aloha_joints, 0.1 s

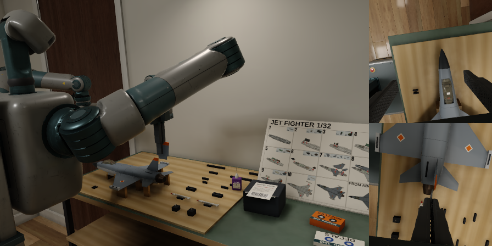R joints 115 28 -109 118 -73 75 -6, 500 -88 981, 0 0 -100, 100 0 0, 3. L joints 124 59 -116 130 -75 82 -24, 454 300 990, 0 1 -100, 100 0 0, 128. Torso joints 647. Base. Camera -350 -816 1315, 80 57 -20, 57 -82 -6
[2.160, 1.023, -2.025, 2.261, -1.310, 1.437, -0.418, 1.00, 2.013, 0.483, -1.899, 2.053, -1.270, 1.300, -0.101, 0.02, 0.647, 0.000, 0.000, 0.000]

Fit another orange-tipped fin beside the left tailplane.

[2.161, 1.023, -2.025, 2.260, -1.308, 1.438, -0.419, 1.00, 2.010, 0.371, -1.872, 2.032, -1.253, 1.277, -0.014, 0.03, 0.647, 0.000, 0.000, 0.000]
